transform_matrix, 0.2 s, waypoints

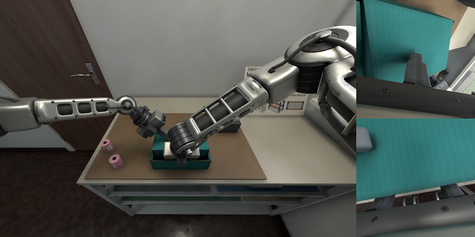R 362 -10 90, 27 0 -96, 1 -100 0, 68. L 428 36 135, -6 -67 -74, 7 -74 67, 0. Base. Head 0 43. Camera 123 0 526, 73 0 -68, 0 -100 0
right matrix: 0.962 0.005 0.275 0.362 0.006 -1.000 0.000 -0.010 0.275 0.001 -0.962 0.090; gripper: 0.068
left matrix: 0.996 0.066 -0.062 0.428 0.007 -0.740 -0.672 0.036 -0.090 0.669 -0.738 0.135; gripper: 0.000
base: 0.000 0.000 0.000
head: 0.001 0.752

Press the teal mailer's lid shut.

right matrix: 0.962 0.004 0.274 0.339 0.005 -1.000 -0.001 -0.011 0.274 0.003 -0.962 0.120
left matrix: 0.995 0.072 -0.074 0.428 0.004 -0.743 -0.669 0.036 -0.103 0.665 -0.739 0.132
head: 0.005 0.743
